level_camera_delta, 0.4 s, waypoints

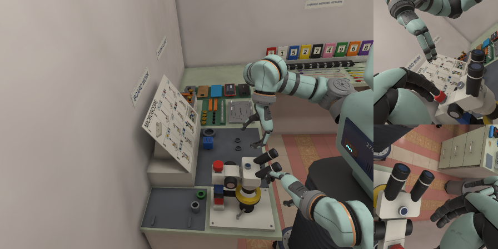R 134 494 543, -58 80 16, 42 46 -79, 47, tips 13 10 105, 18 69 106, 4 69 106. L 182 557 381, -22 88 41, 40 47 -79, 54, tips 12 -6 105, 17 -73 105, 3 -73 105. Base. Camera 1681, -8 62 78, 99 12 0

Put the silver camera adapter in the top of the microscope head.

R378522495484533484501t500499500i500501500m500500500 L500500500500500500501t500500500i500500500m500500500 B500500500
